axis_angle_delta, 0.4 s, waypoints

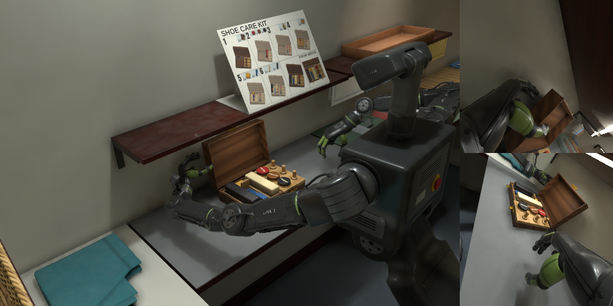R 419 -336 89, 6 8 -100, 63 77 10, 50, tips 15 14 124, 24 79 125, 7 79 125, -10 40 66, -22 38 59. L 673 114 163, -8 -99 14, -99 7 -12, 67, tips 14 -6 124, 24 -87 125, 7 -88 125, -10 -40 66, -22 -39 60. Base. Camera -369 923 913, 65 -59 -48, -70 -72 -6

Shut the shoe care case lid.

right position: 0.0 0.0 0.0; gripper: 5.1; thumb: 0.0 0.0 0.0; index: 0.0 0.0 0.0; middle: 0.0 0.0 0.0; ring: 0.0 0.0 0.0; little: 0.0 0.0 0.0
left position: 0.0 -0.3 0.0; rotation: 0.60 -0.75 0.29 0.1; gripper: 6.7; thumb: 0.0 0.1 0.0; index: 0.0 -0.1 0.0; middle: 0.0 0.0 0.0; ring: 0.0 0.0 0.0; little: 0.0 0.0 0.0
base: 0.0 0.0 0.0
